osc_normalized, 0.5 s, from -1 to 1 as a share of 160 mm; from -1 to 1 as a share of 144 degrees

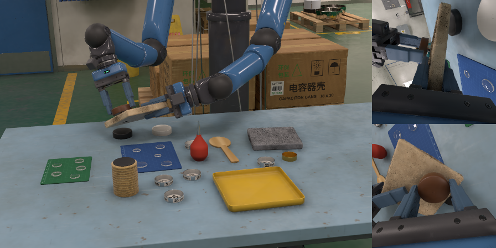R 555 -325 904, 35 31 -88, 0 -94 -33, 59. L 562 -247 894, 13 -95 -28, 36 31 -88, 23. Base. Camera 2040 -29 1372, -94 -7 -33, -6 100 -3

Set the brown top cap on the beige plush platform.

[-0.002, -0.004, 0.003, 0.002, 0.001, -0.001, -0.57, 0.000, 0.000, 0.000, 0.000, 0.000, 0.000, 1.00, 0.000, 0.000, 0.000]
